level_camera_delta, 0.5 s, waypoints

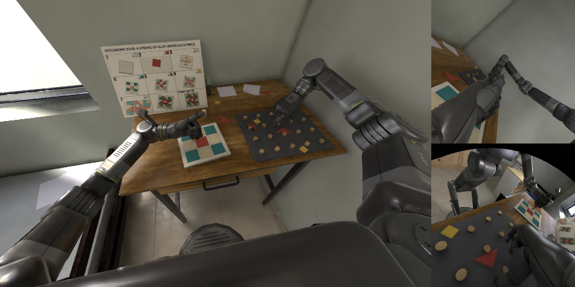R 291 449 453, 3 100 -5, -86 0 -51, 34, tips 16 13 110, 15 81 112, 6 43 74, -10 40 66, -21 39 60. L -44 373 321, 74 -4 -67, -66 14 -74, 0, tips 54 -100 78, 23 -47 56, 6 -37 54, -12 -35 50, -28 -39 63. Base. Head -10 52. Camera 1473, 0 79 61, 100 0 0

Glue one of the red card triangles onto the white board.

R500538499501500500499t500500500i500499500m500500500r500500500l500500499 L500501499t500500500i500498499m500496500r500498498l500499498 B500500500 E500499
